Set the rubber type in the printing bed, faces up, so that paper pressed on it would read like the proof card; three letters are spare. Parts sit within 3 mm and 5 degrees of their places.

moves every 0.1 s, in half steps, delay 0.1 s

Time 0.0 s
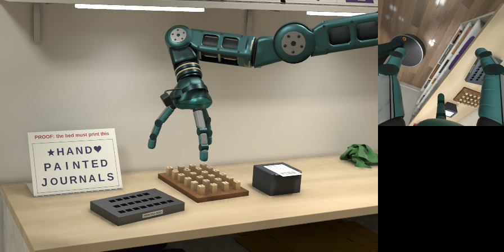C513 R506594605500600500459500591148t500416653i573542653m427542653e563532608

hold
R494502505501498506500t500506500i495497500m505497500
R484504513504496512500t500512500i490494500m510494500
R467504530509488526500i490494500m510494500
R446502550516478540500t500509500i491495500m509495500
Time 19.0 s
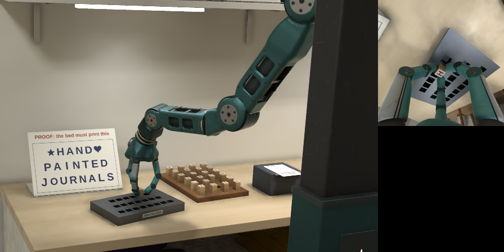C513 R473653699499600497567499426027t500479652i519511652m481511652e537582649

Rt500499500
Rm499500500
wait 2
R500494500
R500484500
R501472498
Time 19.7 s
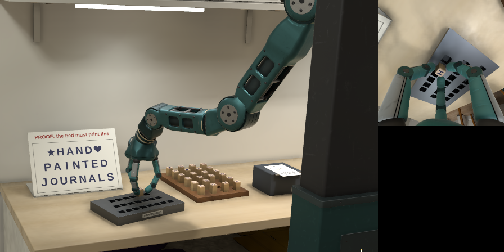C513 R473652699499600497567499426028t500478652i519511652m481511652e537582649

R506464502500504500500
R530470513498526499500
R558482526498552499500
R584492537500574497500
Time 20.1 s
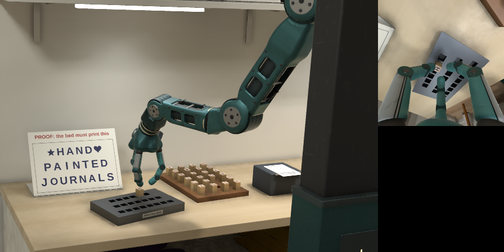C513 R477646700499600497557498418028t500478652i519511652m481511652e540583648

R604496543498590496500t500502500i499499500m501499500
R609496547499596494500t500502499i496498499m503498499
R609496547501598496500t500501500i499499500m501499500
R608498548501598496500t500502499i497498499m502499499
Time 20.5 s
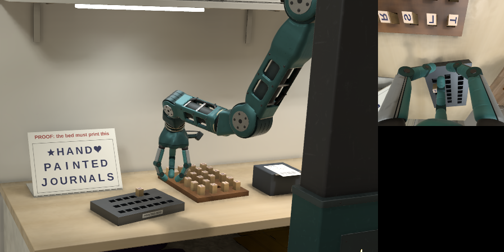C513 R498645710498600497495497400025t500479652i517510652m482510652e546586648

R611498548501598496500t500505498i494497497m506497497
R612498549499600494500t500500501i499499500m501500500
R612498549499600494500t500502500i496498499m504498499
R611498548501598496500t500497502i504503502m497502502
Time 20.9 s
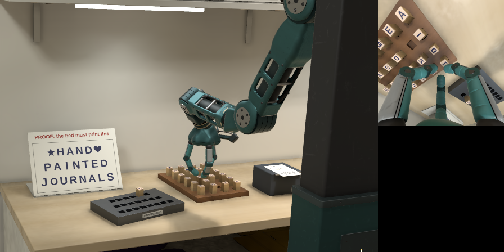C513 R522644720498600498429498429018t500481651i514508651m485509651e549585654

R606498547501594496500
R593498541500582497500
R575498533500566497500m498501501
R550504520500544497500
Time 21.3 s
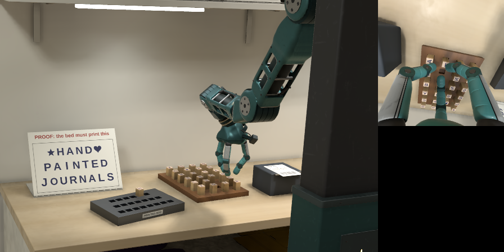C513 R543644729499600499401499487024t500480653i517510652m483510652e553580666

R525510510500522500500
R508510503500508500500
R502508501
hold
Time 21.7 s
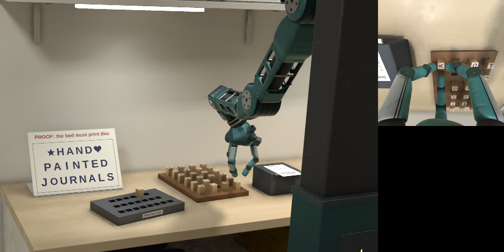C513 R548646731499600499400499502024t500479653i518510652m482510652e555577671

hold
hold
R500502500
hold
hold
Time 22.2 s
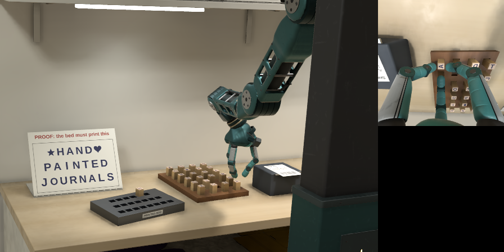C513 R548646731500600499400500502024t500479653i518510652m482510652e554576671

hold
R500508500
R500516500501500498500
R500524500
R498526499
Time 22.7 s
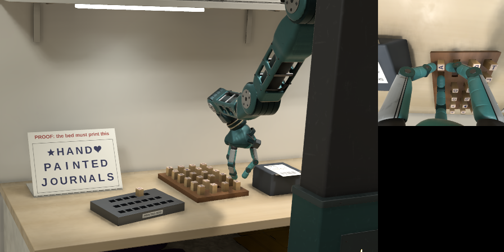C513 R548648731500600500400500502025t500479653i518510652m482510652e554576672

R498522499
R500518500
R502512501
R500506500
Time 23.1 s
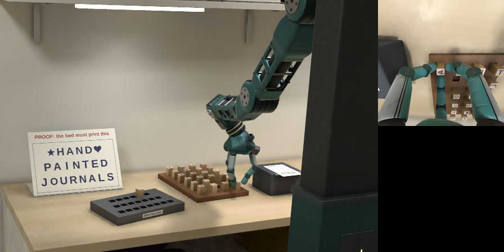C513 R548653731500600500400500502025t500479653i518510652m482510652e553575673

hold
hold
Rt500503500i498499500m502499500
Rt500505500i496498500m504498500
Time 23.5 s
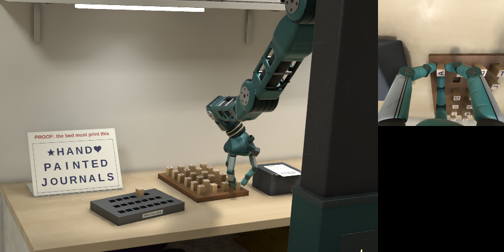C513 R548654731500600500400500502024t500479653i518510652m482510652e553574674

R500500500
Rt500502499i497499499m503498499
Rt500505497i494496496m506496496
Rt500506496i492495495m508495495
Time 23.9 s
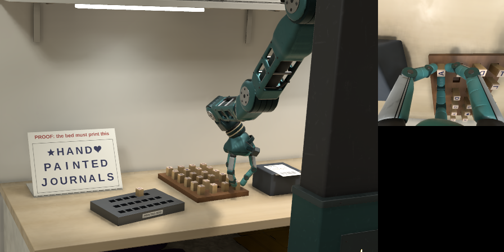C513 R548654731500600500400500502019t500482653i516509653m484509653e553574674

Rt500506497i493496496m507496496
hold
hold
R500492500
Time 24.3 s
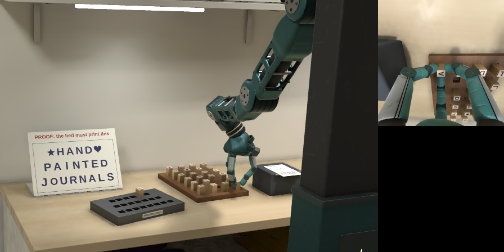C513 R548654731500600500400500502018t500483652i515509652m485508652e553574674

R500484500
R500474500
R500464500
R495454497500496500500
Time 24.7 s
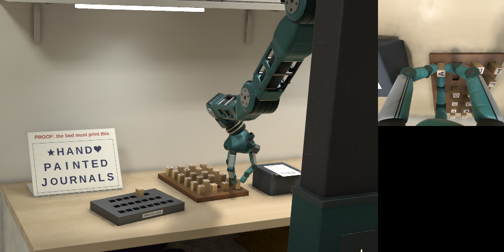C513 R548651731500600500400500502018t500483652i515509652m485508652e554575672

R484452491500490500500
R456466479503472500500
R426484466504454498500
R403494454505440496500
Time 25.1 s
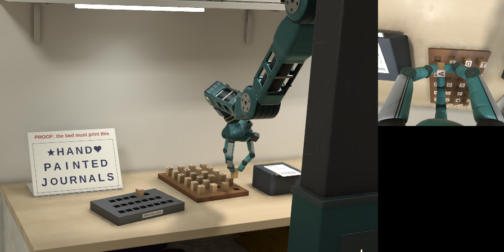C513 R543642729500600501400500492018t500483652i515509652m485508652e553579667

R389496449505432496500
R384498446505428496500
R384498446505428496500
R387498448505428496500
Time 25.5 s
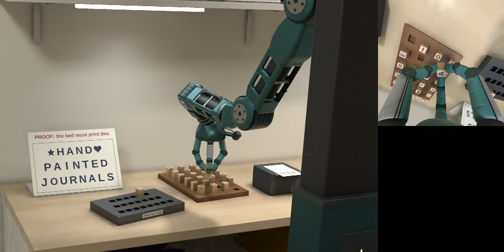C513 R521641719502600505415504447018t500483652i515509652m485508652e547583655

R387498448506428495500
R386498447505428493500
R384498446505428493500
R387498448505430493500
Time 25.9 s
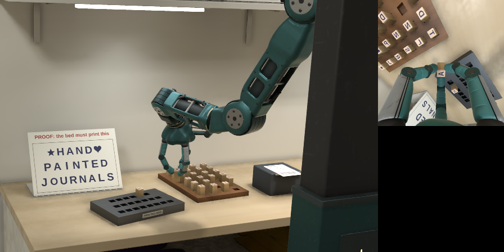C513 R497640708503599510455510411018t500483652i515509652m485508652e540584647

R393498450503434492500
R408498458503442492500
R425500467503454495500
R455506481501472498500
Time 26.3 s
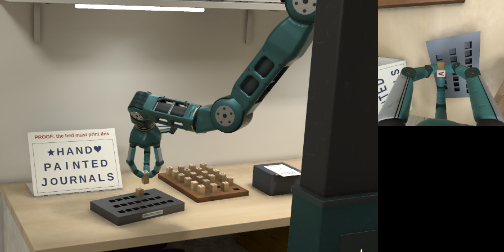C513 R474640697504599515502515401018t500483652i515509652m485508652e532581643

R478510490500486500500
R492512497
R498508499
R502504501
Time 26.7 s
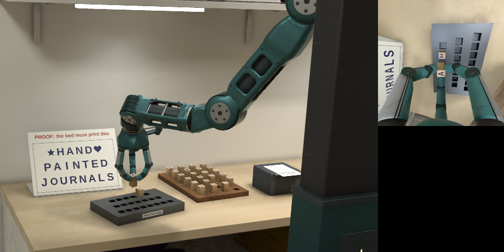C513 R468641694503599516516515403018t500483652i515509652m485508652e529579642

R502502501
hold
hold
hold
R500506500
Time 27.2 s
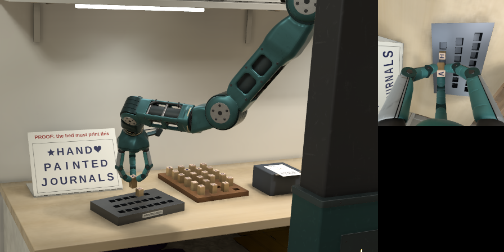C513 R468642694503599516516515402018t500483652i515509652m485508652e529579642

R502514501
R502522501
R500526500
R500524500
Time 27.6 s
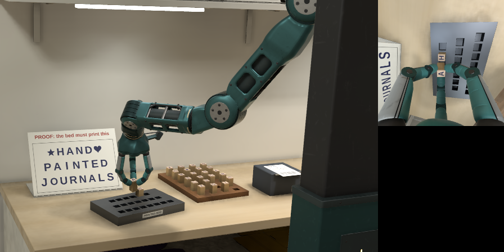C513 R468646695503599516516515402018t500483652i515509652m485508652e529579642

R500518500
R498512499i494495497m506496497
R498506496i494495497m506496497
R499504494i494495497m506496497
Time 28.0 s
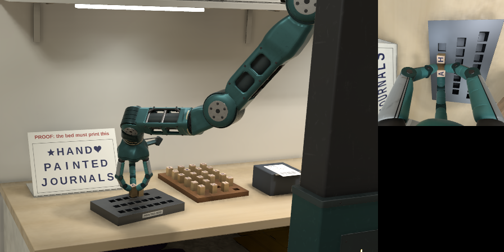C513 R468649694503599516516515402018t500483652i515509652m485508652e528578643

R501504496i494495497m506496497
R501506498496500499500i494495497m506496497
R500506503493500500500i494495497m506496497
Ri494495497m506496497
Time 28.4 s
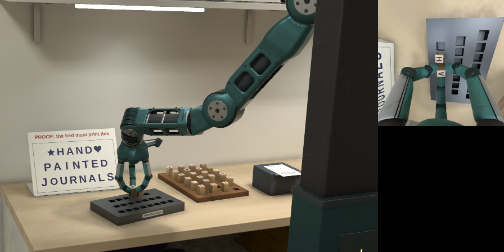C513 R468650694503599514516514402018t500483652i515509652m485508652e527578643

Ri494495497m506496497
Ri494495497m506496497
Ri494495497m506496497
R500502500497500500500i494495497m506496497
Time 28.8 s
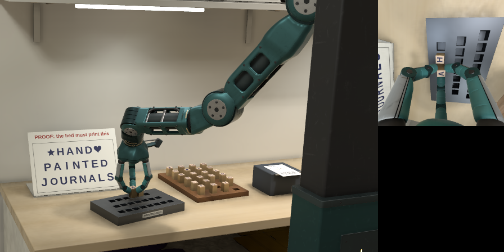C513 R468651694503599513516512402018t500483652i515509652m485508652e527578643

R501506506490500500500i494495497m506496497
R501508508484500501500i494494497m506496497
R501510508482500502500i494494497m506496497
R500510507483500503500t500504499i495496498m505497498
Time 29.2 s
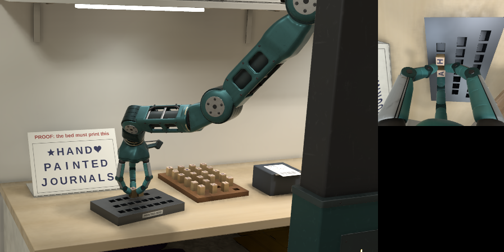C513 R468652695502600505516505401018t500483652i515509652m485508652e526576646

R501508506t500501499i498499499m502499499
R499502502497500500500t500499500i501500500m499500500
R501502498i501501500m499501500
Rt500498500i502501500m498501500
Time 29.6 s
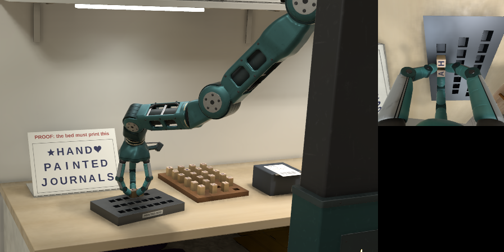C513 R468653695501600499516499401020t500482652i516509652m485509652e525574649

Rt500498500i502501500m498501500
Rt500498500m498501500
Rt500498500m498501500
Rt500498500i501501500
hold
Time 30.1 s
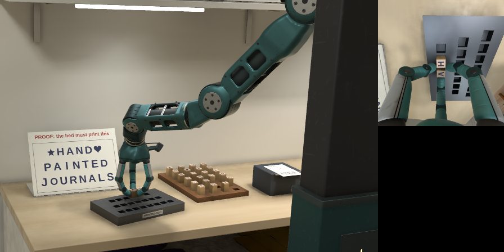C513 R468653695501600499516499401026t500479652i518510652m482510652e525574649

Ri501501500m499501500
hold
Rt500499500
hold
R500494500
R500484500
R500474500
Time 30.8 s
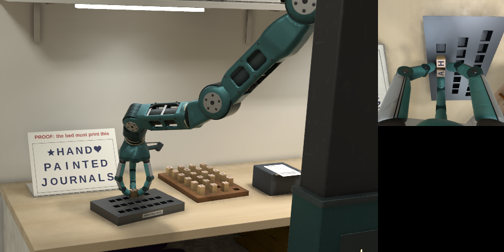C513 R468653695501600499516499401028t500477652i519511652m481511652e525574649

R503468502500502500500
R521472515502518501500
R547480528502540501500
R572490543503564502500
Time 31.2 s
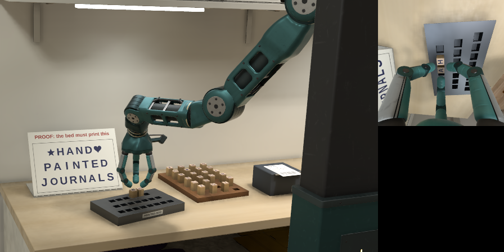C513 R471647697501600500506500400028t500477652i519511652m481511652e528577648

R589494555505580503500t500502500i499499500m501499500
R600498560505588503500t500502499i497498499m503499499
R600496563504592505500t500501500i499499500m501500500
R602498564504592505500t500501499i498499499m502499499
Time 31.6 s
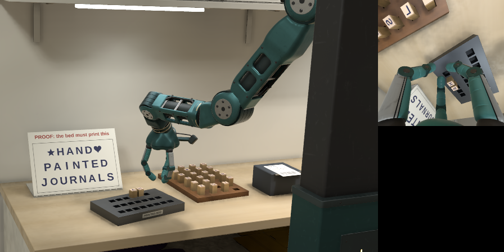C513 R487645707498600503457502410026t500479652i518511652m482511652e534579651

R602498564504592505500t500504499i494497498m505497498
R601498561504590508500t500499500i499500500m500500501
R596498558503586509500t500502500i497498499m503498499
R583498548501574508500t500498502i504502502m497502502
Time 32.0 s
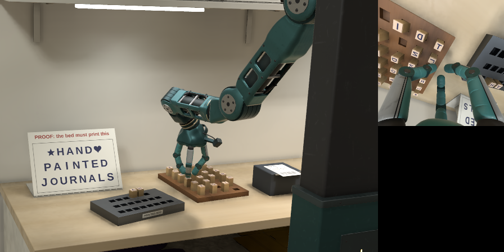C513 R511645722495600508407498464020t500480651i515509651m484509651e539577660

R563498539500558507500
R539506525499536504500t500499501
R518510513500518500500
R505510503
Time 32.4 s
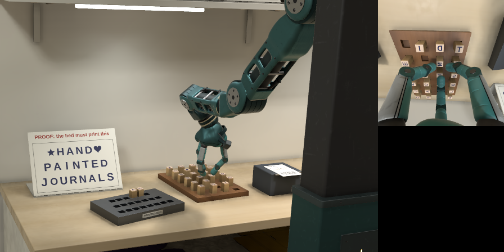C513 R523646730494599510400494500025t500479653i518510652m482510652e544575669

R500508500
hold
R500502500
hold
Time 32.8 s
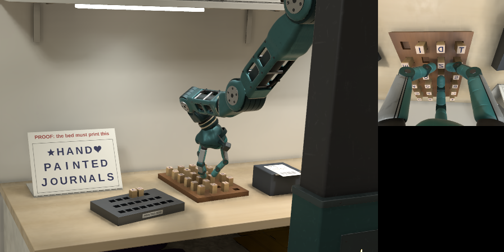C513 R523647730495599510400494502025t500479653i518510653m482510652e544574670

hold
hold
R500508500
R500518500
R500524500
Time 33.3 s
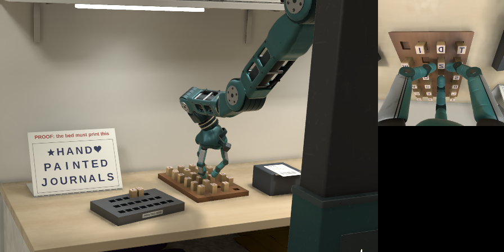C513 R524648730495599510400494502025t500479653i518510653m482510652e543573670

R500524500
R500522500
R500518500
R500512500
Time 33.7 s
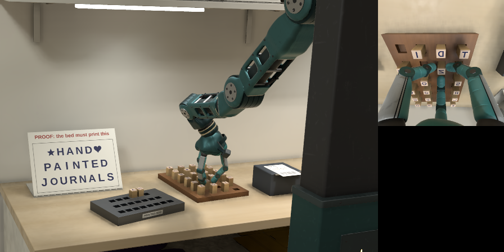C513 R524653730495599510400494502025t500479653i518510653m482510652e542571672

hold
R500502500
hold
Rt500505500i495497500m504498500
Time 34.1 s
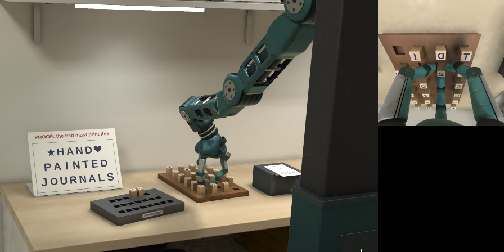C513 R524655730495599510400494502025t500479653i518510653m482510652e542570673

hold
R500498500m504497500
Rt500503498i496498498m503498498
Rt500506496i492496495m507496495
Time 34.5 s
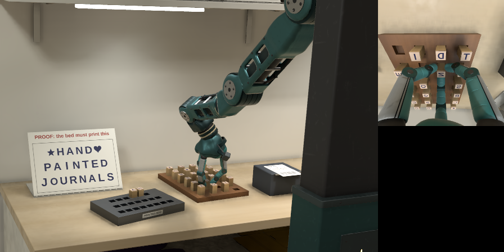C513 R524654730495599510400494502020t500482653i516509653m484509653e542570673

Rt500506497
Rm507496497
hold
Rt500505498i494496497m505497498
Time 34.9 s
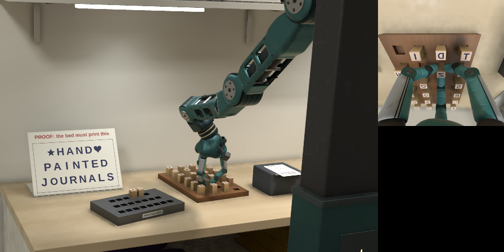C513 R524654730495599510400494502018t500483652i515509652m485509651e542570673

Rt500504498i495497497m504498498
Ri495497498
R500496500
R501488498
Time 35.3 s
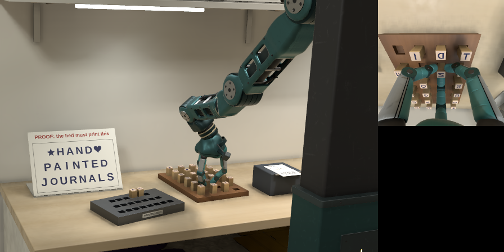C513 R524654730495599510400494502018t500483652i515509652m485509652e542570673

R501478498
R500464500
R492454497500494500500
R484452489500484500500
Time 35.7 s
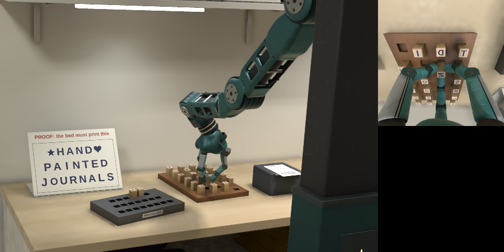C513 R524650730494599511400494502018t500483652i515509652m485509652e543573670

R458462473502466497500i494496497m505497498
R428480452505442493500t500505498i493496496m506496497
R404492438504422491500t500506498i492495496m507496497
R391496429504412491500t500505498i493496497m506497498
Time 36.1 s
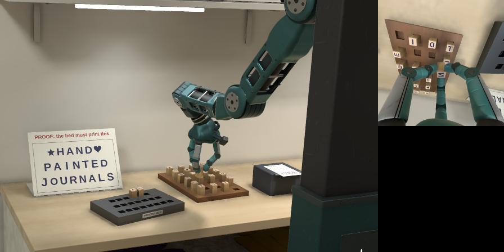C513 R515642724494599511403497476018t500483652i515509652m485509652e542578662

R385496427505406489500i493495496m507496497
R387498428507406490500t500506497
R387496428506406492500
R388498427504406491500
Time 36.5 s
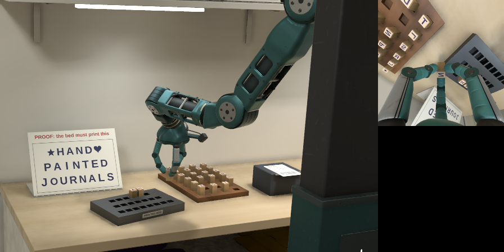C513 R491641709495599511439506421018t500483652i515508652m485509652e536581650

R396498432504414491500
R409498441505426493500
R432502457502444497500
R459508474501466498500
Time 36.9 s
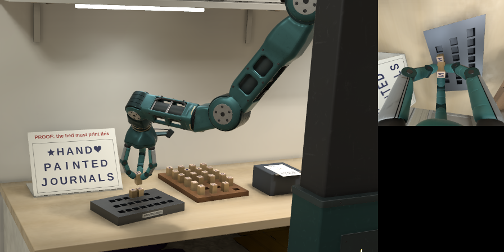C513 R469640695496599511498511401018t500483652i515509652m485509652e531580643

R481510489500484500500
R494510498t500503499i496497498m504497498
R500508500i496497498
Ri495497498
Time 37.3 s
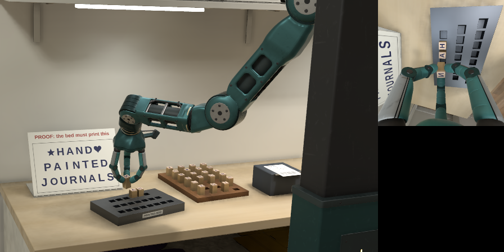C513 R463642691496599511515512402018t500483652i515509652m485509652e529579642

R500502500499500502500
hold
hold
R502500501
